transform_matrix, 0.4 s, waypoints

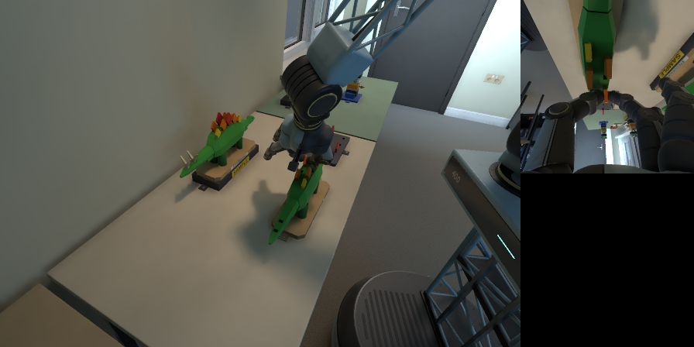R 531 -101 160, -7 -51 -86, 95 -31 10, 4, tips 0 -17 175, 30 95 176, 0 10 177, -30 95 176. Base. Camera 586 510 569, 8 -79 -61, -99 -12 2
matrix: 0.317 0.946 -0.072 0.531 0.805 -0.309 -0.507 -0.101 -0.502 0.103 -0.859 0.160; gripper: 0.004; thumb: 0.000 -0.017 0.175; index: 0.030 0.095 0.176; middle: 0.000 0.010 0.177; ring: -0.030 0.095 0.176
base: 0.000 0.000 0.000

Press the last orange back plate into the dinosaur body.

matrix: 0.326 0.944 -0.055 0.514 0.833 -0.315 -0.455 -0.136 -0.447 0.102 -0.889 0.180; gripper: 0.007; thumb: 0.000 -0.018 0.174; middle: 0.000 0.012 0.177
